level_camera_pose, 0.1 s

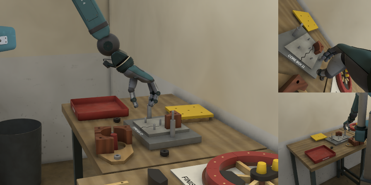R 14 367 1303, 6 98 -19, 95 0 30, 38, tips 15 20 124, 24 74 125, 7 73 125. Base. Camera 1361, 0 24 97, 100 0 0
R504592576506598481595500530038t500500500i500500500m500500500 B500500500

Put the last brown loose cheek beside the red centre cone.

R515592584505599487597499525039m501500500
